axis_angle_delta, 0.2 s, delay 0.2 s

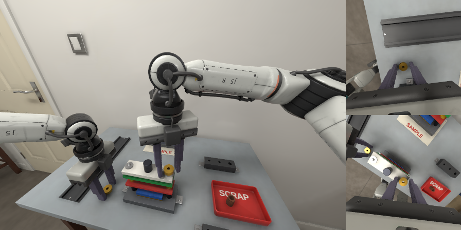R 378 -57 150, 0 0 -100, 8 -100 0, 40. L 451 153 14, 0 0 -100, 93 -36 0, 44. Base. Camera 159 -20 433, 87 -19 -45, -22 -98 0

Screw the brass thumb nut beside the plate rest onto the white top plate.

right position: 0.0 0.0 0.0; rotation: -0.03 -0.19 0.98 2.5; gripper: 0.0
left position: -0.1 0.0 0.0; gripper: 1.7
base: 0.0 0.0 0.0
